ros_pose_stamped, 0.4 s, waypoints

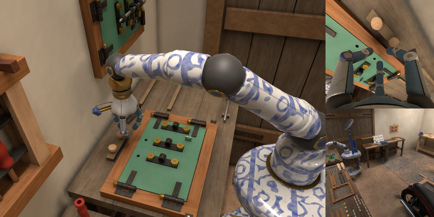R 610 23 895, -1 -1 -100, 25 -97 0, 36, tips 0 -26 147, 23 13 147, -23 13 147. Base. Camera 273 645 1557, 24 -73 -64, -95 -30 -1
pose: {position: {x: 0.6103, y: 0.0230, z: 0.8948}, orientation: {x: 0.992, y: 0.128, z: -0.005, w: 0.002}}
gripper: {position: 0.0360}
thumb: {thumb_x: 0.0000, thumb_y: -0.0259, thumb_z: 0.1467}
index: {index_x: 0.0226, index_y: 0.0130, index_z: 0.1470}
middle: {middle_x: -0.0225, middle_y: 0.0131, middle_z: 0.1467}
base: {forward: 0.0000, left: 0.0000, turn_left: 0.000}

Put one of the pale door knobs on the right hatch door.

pose: {position: {x: 0.6491, y: 0.0029, z: 0.8841}, orientation: {x: 0.921, y: 0.390, z: -0.002, w: -0.002}}
gripper: {position: 0.0362}
thumb: {thumb_x: 0.0000, thumb_y: -0.0260, thumb_z: 0.1467}
index: {index_x: 0.0226, index_y: 0.0131, index_z: 0.1470}
middle: {middle_x: -0.0226, middle_y: 0.0131, middle_z: 0.1469}
base: {forward: 0.0000, left: -0.0001, turn_left: 0.000}
